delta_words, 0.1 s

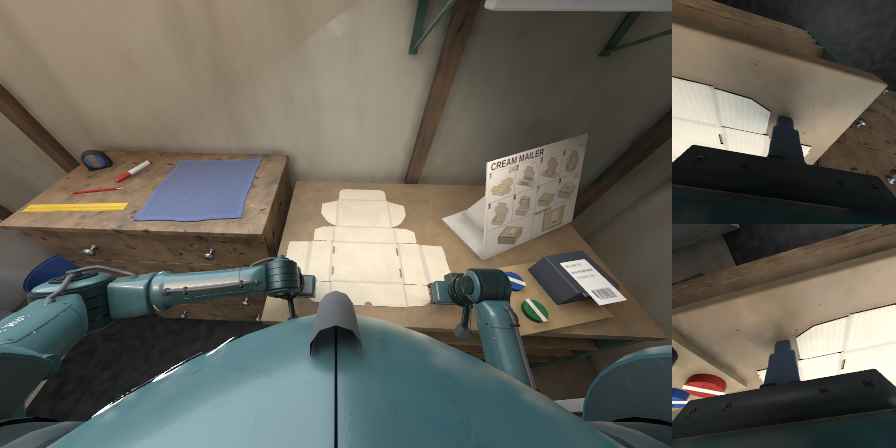R 279 585 247, 1 96 28, -100 0 5, 0. L -104 590 269, 0 95 30, -100 -1 2, 0. Base. Head 0 49. Camera 605, 0 75 66, 100 0 0

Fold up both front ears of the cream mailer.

R down 2 L down 2 tipaway 0 open 1 B500500500
